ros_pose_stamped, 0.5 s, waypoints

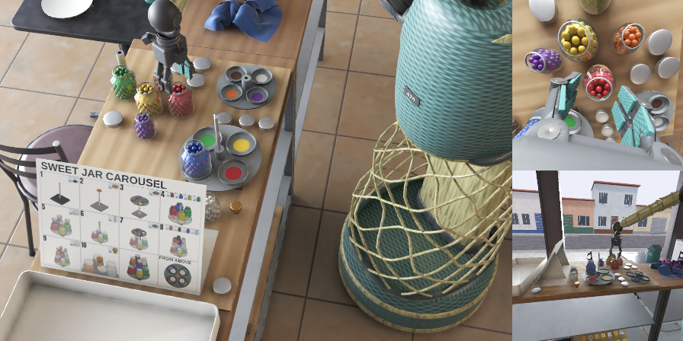R 651 -480 943, 1 1 -100, -95 -31 -1, 65. Base. Camera 1120 878 2388, -28 -53 -80, -87 50 -3
pose: {position: {x: 0.6511, y: -0.4796, z: 0.9431}, orientation: {x: -0.808, y: 0.589, z: -0.002, w: 0.005}}
gripper: {position: 0.0652}
base: {forward: 0.0000, left: 0.0000, turn_left: 0.000}

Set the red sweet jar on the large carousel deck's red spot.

pose: {position: {x: 0.6475, y: -0.4783, z: 0.9091}, orientation: {x: -0.808, y: 0.589, z: -0.002, w: 0.003}}
